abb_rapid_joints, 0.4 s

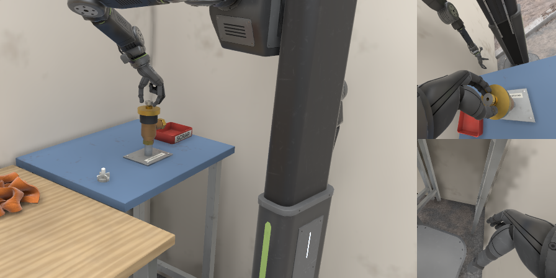R joints -19 10 -4 30 -31 29 59, 106 -242 635, -7 36 -93, 98 -15 -13, 81, tips 13 -10 103, 18 89 104, 3 90 105, -11 90 102, -24 88 86. L joints 83 28 -115 90 113 -57 -87, 433 81 1013, 14 13 -98, 71 68 19, 29, tips 13 -18 105, 20 -60 105, 6 -60 105, -8 -34 55, -18 -33 50. Torso joints 931. Base. Camera -701 929 1402, 67 -66 -34, -69 -72 6
T_ROB_R: MoveAbsJ [-19.3,10.3,-3.9,29.7,-31.2,29.0,58.7], vmax, fine, tool0;
T_ROB_R: g_MoveTo 80.6;
T_ROB_R: Set_thumb [12.6,-10.4,103.3];
T_ROB_R: Set_index [17.7,89.0,104.3];
T_ROB_R: Set_middle [3.3,89.6,105.3];
T_ROB_R: Set_ring [-10.5,89.9,102.2];
T_ROB_R: Set_little [-23.6,87.9,85.7];
T_ROB_L: MoveAbsJ [83.1,28.4,-115.0,89.6,113.2,-56.9,-87.3], vmax, fine, tool0;
T_ROB_L: g_MoveTo 29.3;
T_ROB_L: Set_thumb [12.7,-18.4,104.8];
T_ROB_L: Set_index [20.4,-60.3,105.2];
T_ROB_L: Set_middle [5.7,-60.4,105.4];
T_ROB_L: Set_ring [-8.0,-34.2,55.3];
T_ROB_L: Set_little [-17.6,-33.2,50.3];
Set_torso [931.3];
Set_base [0.0,0.0,0.0];

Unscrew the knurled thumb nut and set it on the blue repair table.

T_ROB_R: MoveAbsJ [-19.1,10.2,-3.8,29.2,-31.2,29.2,58.6], vmax, fine, tool0;
T_ROB_L: MoveAbsJ [87.5,14.6,-122.3,83.6,110.6,-76.7,-141.0], vmax, fine, tool0;
T_ROB_L: g_MoveTo 29.0;
T_ROB_L: Set_thumb [12.6,-18.1,104.4];
T_ROB_L: Set_index [20.4,-60.0,105.7];
T_ROB_L: Set_middle [5.7,-60.2,105.3];
T_ROB_L: Set_ring [-8.0,-34.4,55.3];
T_ROB_L: Set_little [-17.8,-33.2,49.6];
Set_base [0.0,-0.1,0.0];
